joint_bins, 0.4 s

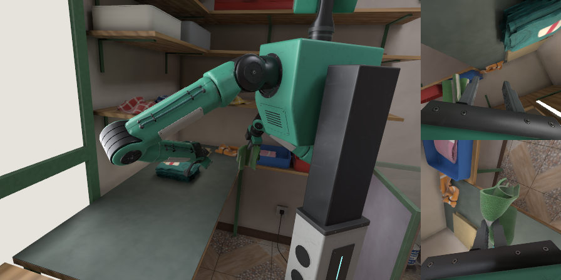R joints 14 9 -49 119 -15 -102 -38, 486 -41 1005, 58 -9 -81, -80 11 -59, 10. L joints -8 63 -41 125 -18 -21 28, 439 235 966, 74 -47 -48, 67 55 50, 46. Torso joints 825. Base. Camera -580 598 1387, 90 -34 -28, -34 -94 5

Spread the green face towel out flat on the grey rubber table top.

128 128 128 128 128 128 128 17 129 128 127 128 129 128 128 106 128 128 128 126
